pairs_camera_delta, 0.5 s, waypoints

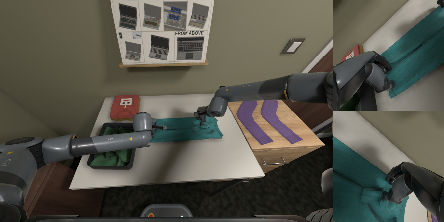R 204 61 749, 1 75 67, -4 -67 75, 32, tips 17 23 123, 26 71 125, 6 71 124, -15 71 121. L -80 123 708, 1 76 65, 1 65 -76, 32, tips 17 -22 124, 26 -72 125, 6 -71 124, -15 -71 121. Base. Head 0 49. Camera 641, 0 -66 -75

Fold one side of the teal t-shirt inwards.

R: position x=-1 y=-33 z=+19 rotation rx=+12.3 ry=-0.6 rz=+0.3 grip=+1 thumb thumb_x=+0 thumb_y=-1 thumb_z=+0 index index_x=+0 index_y=+0 index_z=+0 middle middle_x=+0 middle_y=+0 middle_z=+0 ring ring_x=+0 ring_y=+0 ring_z=+1 | L: position x=+0 y=-32 z=+17 rotation rx=+12.5 ry=-0.3 rz=+0.5 grip=-1 thumb thumb_x=+0 thumb_y=+1 thumb_z=+0 index index_x=+0 index_y=-1 index_z=+0 ring ring_x=+0 ring_y=+0 ring_z=+0
